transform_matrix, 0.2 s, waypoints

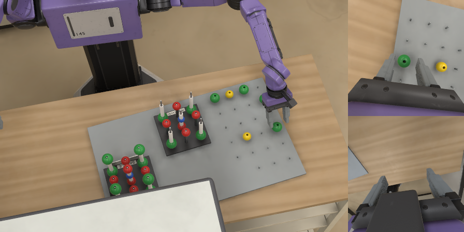R 528 -363 1089, 0 0 -100, 0 -100 0, 94. L 540 609 874, 42 7 -91, 17 -98 0, 49. Base. Camera 1349 203 2542, -47 2 -88, 12 99 -4
right matrix: 1.000 0.000 0.000 0.528 0.000 -1.000 0.000 -0.363 0.000 0.000 -1.000 1.089; gripper: 0.094
left matrix: 0.893 0.173 0.415 0.540 0.159 -0.985 0.068 0.609 0.421 0.005 -0.907 0.874; gripper: 0.049
base: 0.000 0.000 0.000

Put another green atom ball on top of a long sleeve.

left matrix: 0.891 0.174 0.419 0.540 0.158 -0.985 0.074 0.611 0.426 0.000 -0.905 0.868
